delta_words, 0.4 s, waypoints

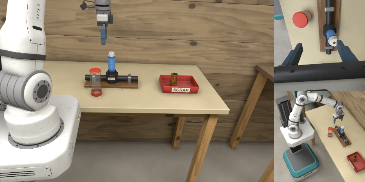R -146 278 938, 0 100 0, -7 0 100, 78. Base. Camera 552, 3 52 86, 100 -5 0

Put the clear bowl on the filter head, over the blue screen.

R left 30 down 66 near 53 ccw 53 B500500500
